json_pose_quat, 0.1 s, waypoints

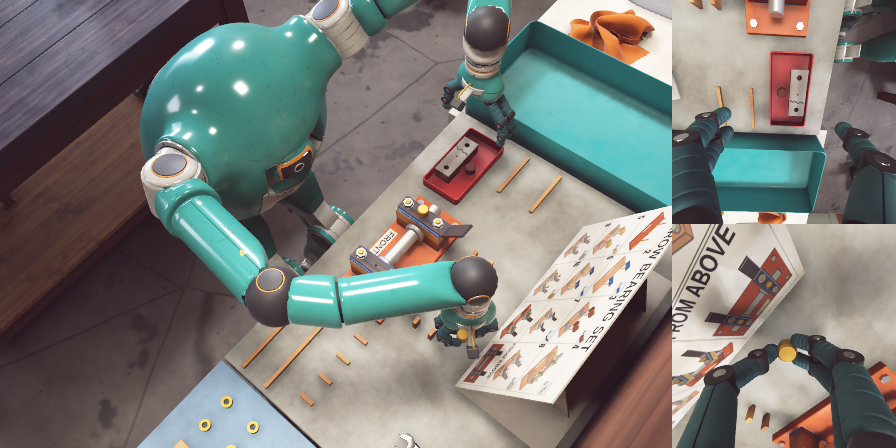R 630 -90 50, 0 1 -100, -74 -68 -1, 12, tips 0 -14 145, 12 15 146, -12 15 146. L 421 236 175, -1 0 -100, -100 4 1, 115, tips 0 66 145, 12 -65 147, -12 -65 147. Base. Camera 816 -483 1209, -39 32 -86, 76 64 -11
{"right": {"position": [0.630, -0.090, 0.050], "rotation": [0.004, -0.916, 0.402, 0.000], "gripper": 0.012, "thumb": [0.000, -0.014, 0.145], "index": [0.012, 0.015, 0.146], "middle": [-0.012, 0.015, 0.146]}, "left": {"position": [0.421, 0.236, 0.175], "rotation": [0.001, 0.693, -0.721, -0.003], "gripper": 0.115, "thumb": [0.000, 0.066, 0.145], "index": [0.012, -0.065, 0.147], "middle": [-0.012, -0.065, 0.147]}, "base": [0.000, 0.000, 0.000]}

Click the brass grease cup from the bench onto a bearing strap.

{"right": {"position": [0.628, -0.089, 0.116], "rotation": [0.004, -0.919, 0.395, 0.002], "gripper": 0.000, "thumb": [0.000, 0.000, 0.138], "index": [0.012, 0.004, 0.142], "middle": [-0.012, 0.005, 0.142]}, "left": {"rotation": [0.001, 0.693, -0.720, -0.003], "gripper": 0.116, "thumb": [0.000, 0.067, 0.145], "index": [0.012, -0.066, 0.146], "middle": [-0.012, -0.066, 0.147]}}
